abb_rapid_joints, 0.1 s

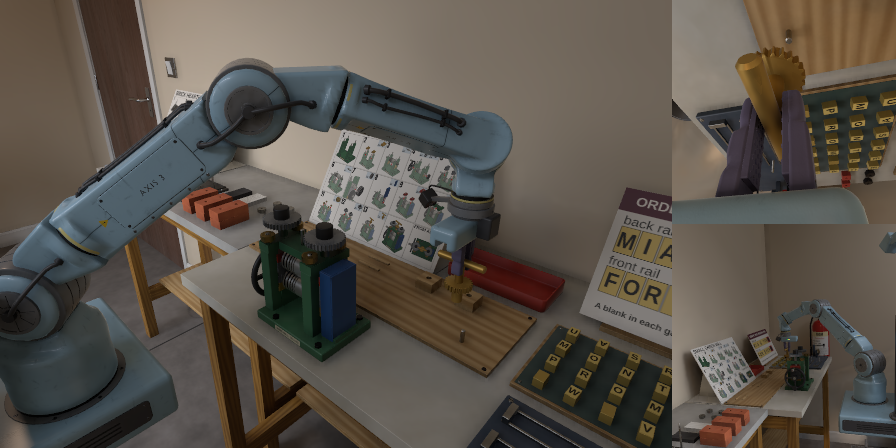R joints 38 47 2 62 -27 83 31, 575 -384 1012, -1 -1 -100, 100 0 -1, 13. Torso joints 520. Base. Camera 0 -670 1369, 64 64 -42, 71 -71 -1
MoveAbsJ [37.6,47.4,2.3,62.3,-26.6,83.4,30.7], vmax, fine, tool0;
g_MoveTo 13.3;
Set_torso [519.8];
Set_base [0.0,0.0,0.0];

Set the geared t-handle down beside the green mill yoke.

MoveAbsJ [37.5,41.7,3.9,63.9,-29.6,89.0,30.0], vmax, fine, tool0;
g_MoveTo 0.1;
Set_torso [518.5];
Set_base [0.1,0.1,0.0];
